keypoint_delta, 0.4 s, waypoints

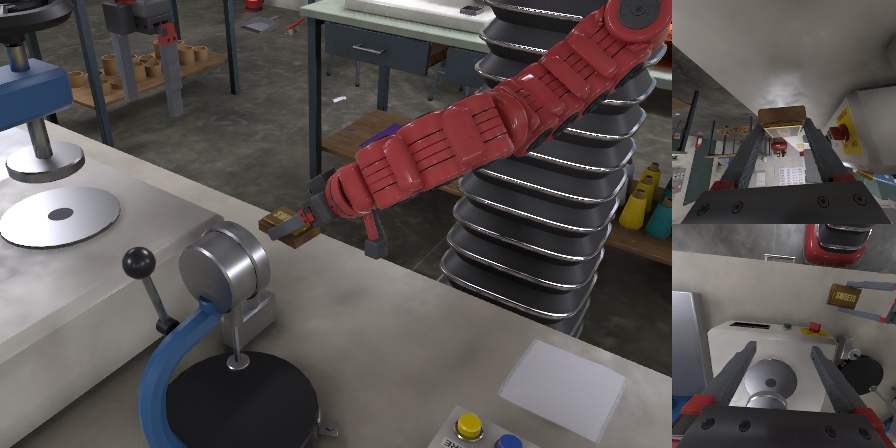R -248 317 797, 0 100 0, 82 0 -58, 80. L -61 503 772, -56 66 50, -66 1 -75, 55. Camera 1367, 1 55 84, 100 -1 0

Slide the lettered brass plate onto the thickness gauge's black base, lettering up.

R500500500 L600499434493499419427500433
